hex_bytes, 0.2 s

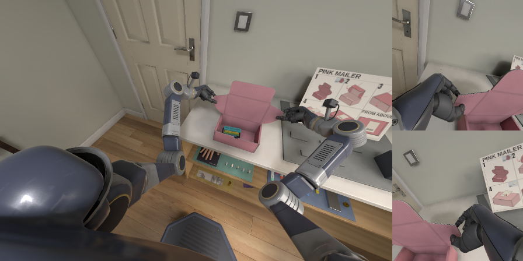R 393 425 447, -68 57 46, 57 0 82, 10, tips 15 30 124, 16 66 125, 6 43 74, -10 40 66, -22 39 59. L 99 425 568, 80 58 -15, -18 0 -98, 8, tips 15 -30 124, 15 -63 126, 6 -43 74, -10 -40 66, -22 -39 59. Base. Head 22 50. Camera 586, 0 77 64, 100 0 0

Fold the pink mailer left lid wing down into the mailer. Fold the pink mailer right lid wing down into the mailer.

800800800800800800FFF80E86F7E780D7A97E88017FF7D78008007DE7FC80D7E8800800800800800800F228007D47FD8018367FD800800800800800800800800800800800800800800
